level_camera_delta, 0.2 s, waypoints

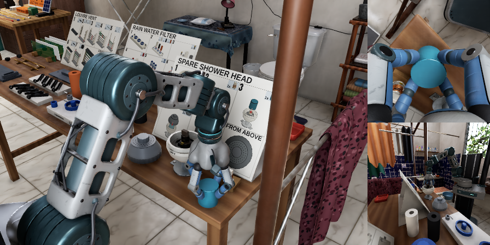R 56 615 699, 0 100 0, -76 0 65, 49, tips 0 -33 156, 33 0 157, 0 35 157, -36 0 157. Base. Camera 1446, -1 51 86, 100 2 0

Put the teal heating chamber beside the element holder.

R500501500500500500486t500528487i459501476m498456474r545501473 B500500500
